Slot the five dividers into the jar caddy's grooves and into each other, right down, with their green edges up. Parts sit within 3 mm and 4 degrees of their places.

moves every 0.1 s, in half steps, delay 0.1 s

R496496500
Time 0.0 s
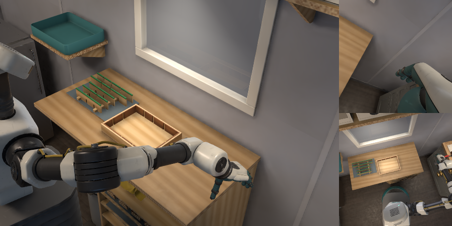C539 R551729444500600500583500555096t515488623i521606624m504606625r487607622l472604602e462656396

hold
Ri501500500r500489501l500498501
Ri502500500m501500500r500458494l502476507
Ri502500500m502500500r502437467l506446496
Rm502500500r503449447l507439468
Rr502477457l505461455
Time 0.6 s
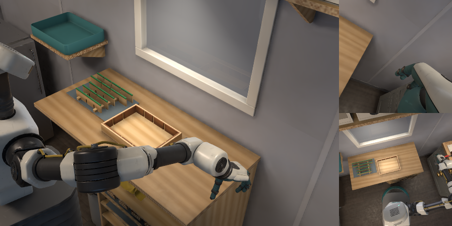C539 R551729444500600500583500555096t515488623i523605624m505606625r488550603l476563606e462656396

Rl501489465
Rr500500496l500500486
Rr500500498l500502495
R496492502r500500498l500501497
R495480501r500500498e500486500
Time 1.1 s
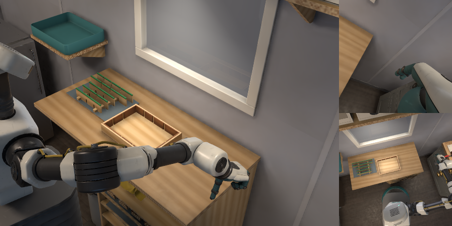C539 R551729444500600500583500555096t515488623i523606624m506606625r490540570l478539562e462656396

R496466500r500500498l501500498e499470502
R496452500501500498500r500500498e497456505
R495446501e498448511
R495444501r500501499e499446513
R497452501r500501499e500450512
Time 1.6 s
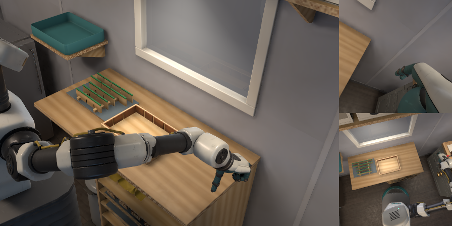C539 R551718444501600501583499556096t515488623i523606624m506606625r490540567l479539560e461648398

R497460501e502456508
R497458501e502456508
R497458501e500456507
R496458500e501456505
R495454501e501454505
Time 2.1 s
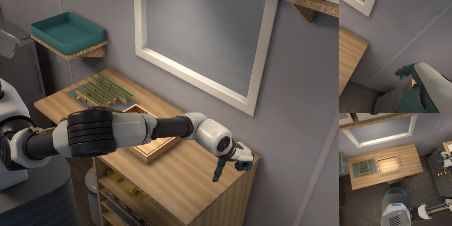C539 R551708444500600501583499555096t515488623i523606624m506606625r490540566l479539560e460635401

R496452502e502452508
R496454502e502454508
R497458501e504456505
R497454501e502456504
R497454501e502456504
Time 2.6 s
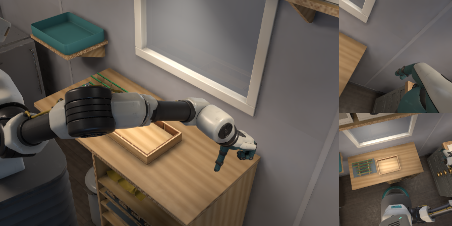C539 R551697444500600501583499556096t515488623i523606624m506606625r490540566l479539560e460622403

R495462501e505460503
R495476501e507470500
hold
hold
hold
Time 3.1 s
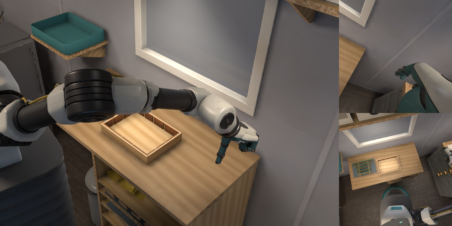C539 R551690444500600501583499556096t515488623i523606624m506606625r490540566l479539560e461612404

hold
hold
hold
hold
R495496497499500502500
R493500489
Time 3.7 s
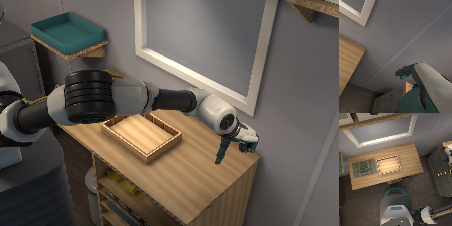C539 R551691444500600501583499556096t515488623i523606624m506606625r490540566l479539560e461613403

R490506482499500502500
R488510477499500502500
R485514470500500504500
R483518466500498504500
R482524464500498504500
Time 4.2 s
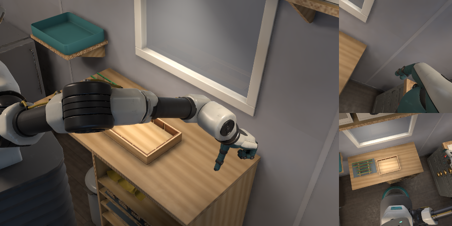C539 R550693439498600500583502556096t515488623i523606624m506606625r490540566l479539560e460617398

R481528462498498503500
R478534463499498506500
R477538465499498506500
R478542468
R478546475498498503500
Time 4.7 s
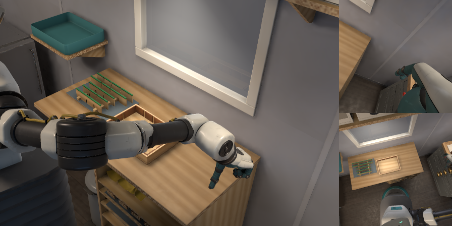C539 R546702429493600499582506557096t515488623i523606624m506606625r490540566l479539560e459629384

R476548481498496503500
R477548488
R479550496500496500500
R480548502
R482546510e487606483
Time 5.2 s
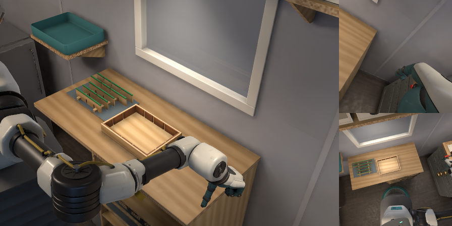C539 R541715425491600498580508559096t515488623i523606624m506606625r490540566l479539560e456651373

R483544520499498497500e490606494
R488540528500498496500e489602503
R489532533501500494500
R492530537501502494500
R494522541501502494500
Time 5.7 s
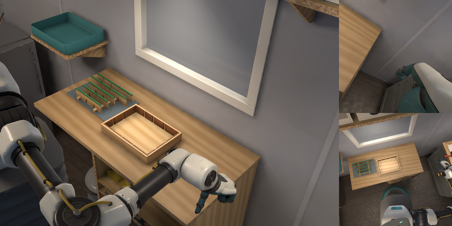C539 R538727429494600499580506560096t515488623i523606624m506606625r490540566l479539560e453676372

R495516544501502494500
R496512542501502494500
R496508542501504494500
R495504539503504495500
R497500536503504495500
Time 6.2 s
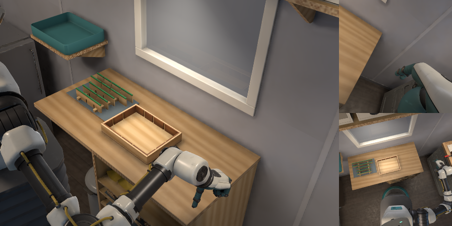C539 R537731440499600500581501558096t515488623i523606624m506606625r490540566l479539560e453698380

R497498531501504494500
R497498528
R496496521502502497500
R496496514
R498496508
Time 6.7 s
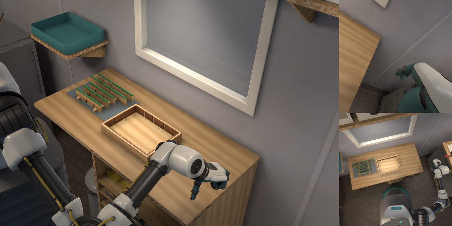C539 R537732447503600502583496556096t515488623i523606624m506606625r490540566l479539560e452708388

hold
hold
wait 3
R496494502
hold
hold
